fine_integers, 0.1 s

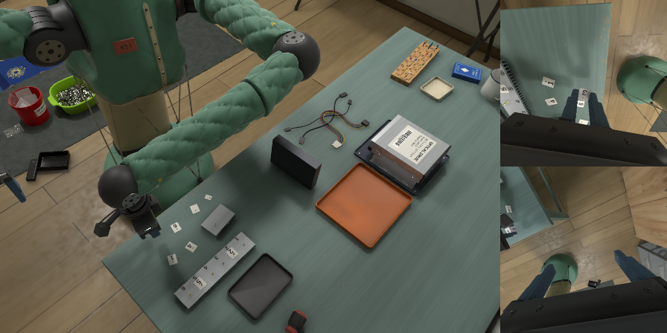R 593 -502 248, 0 0 -100, 0 -100 0, 110. L 688 -241 48, 1 14 -99, -100 7 0, 20. Camera 1177 -318 919, -47 35 -81, 56 82 3
59258,-50234,24841,-31397,-20,21,11000,68778,-24100,4799,-20652,22261,1478,1987

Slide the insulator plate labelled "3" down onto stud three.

59317,-50245,24791,-31394,-27,37,11000,71064,-22650,5568,-18495,23984,1351,1875
